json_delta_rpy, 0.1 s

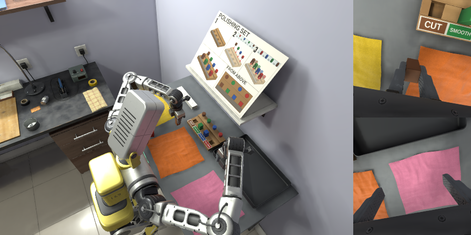R 408 -225 968, 0 0 -100, 0 -100 0, 110. L 398 208 855, 6 0 -100, -1 -100 0, 23. Base. Camera 11 -500 1881, 30 55 -78, 88 -48 -1

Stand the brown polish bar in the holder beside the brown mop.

{"left": {"position": {"x": 14.5, "y": -3.3, "z": -0.3}, "rotation": {"roll": 0.0, "pitch": 0.1, "yaw": 0.3}, "grip": 0.19}}
